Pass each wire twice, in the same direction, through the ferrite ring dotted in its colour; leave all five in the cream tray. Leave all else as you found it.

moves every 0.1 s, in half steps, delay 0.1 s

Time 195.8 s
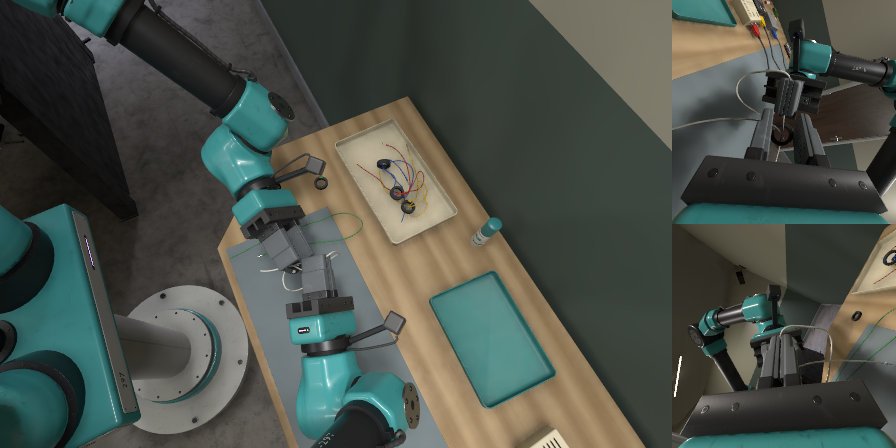C568 R490629294485483597553582523000 L484632292551518416454423456027

R494494494520498474512 L498498498518500476500
L498498500510500484500
R500500500502502494514
R502504500490514492500 L500500500500500500500
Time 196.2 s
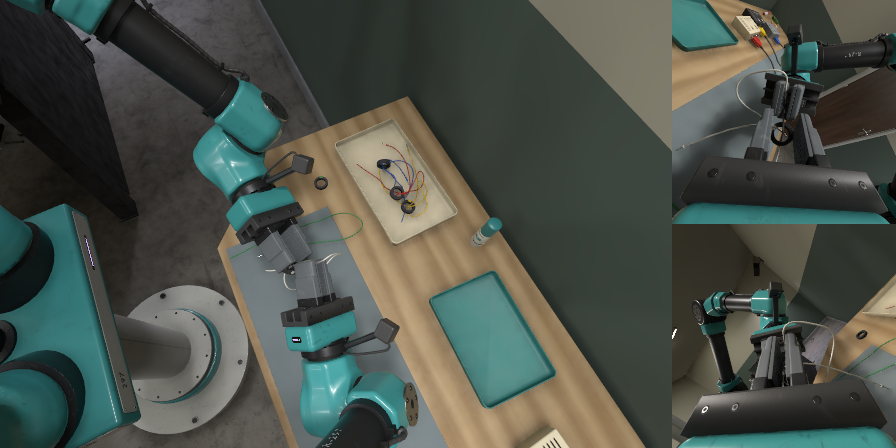C568 R488628292480472594566567534012 L484631292554519418441438447027

R504506500480526486500
R506506496476532484500
R508508490478530486500
R510506470484520492500
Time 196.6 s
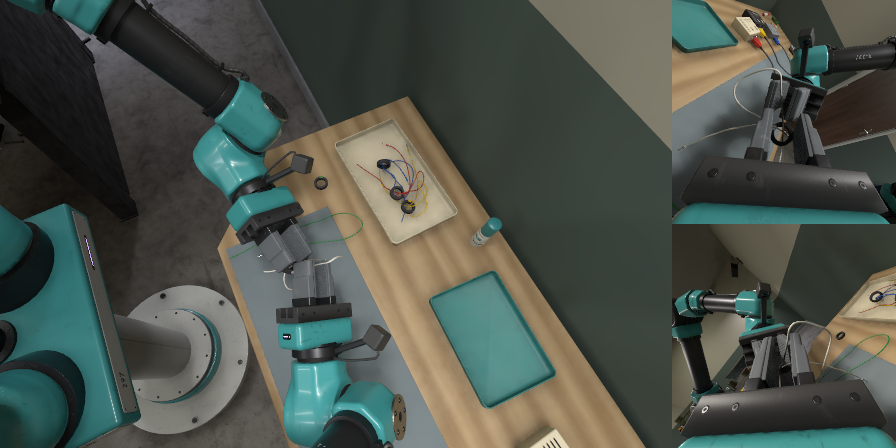C568 R489629292494485599576563514018 L484631292554519418441438447027

R508504456492506502503
R498500460504490514500
R484500476510478524500
R466516480508484530500
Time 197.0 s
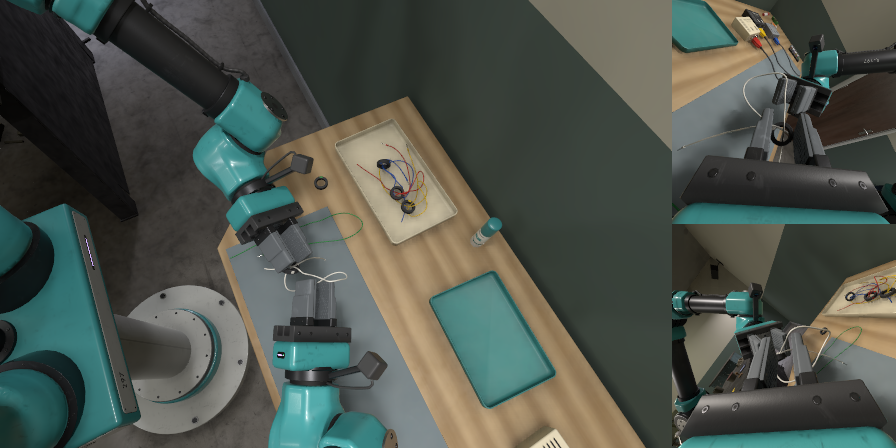C568 R490629285499490599576565507021 L484631292554519418441438447027

R448532480502496530500
R438546480494506528500
R436550482488512522500
R460532490490510512500
